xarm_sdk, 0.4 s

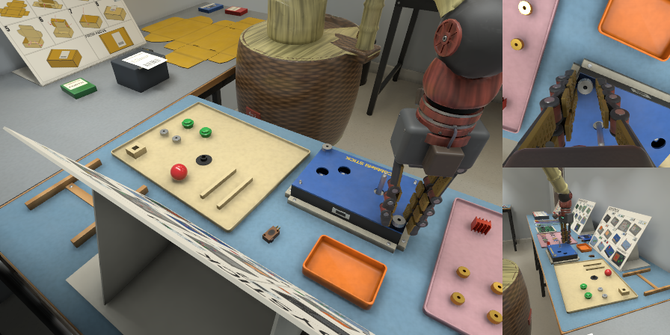R 375 523 66, -1 0 -100, 61 -79 0, 25. Camera 764 599 457, -51 -55 -66, -72 69 -1
arm.set_servo_cartesian([375.1, 522.6, 65.5, -179.8, 0.3, 37.4])
arm.set_gripper_position(162)

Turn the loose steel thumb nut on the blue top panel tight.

arm.set_servo_cartesian([375.7, 523.2, 65.6, -179.9, 0.0, 94.8])
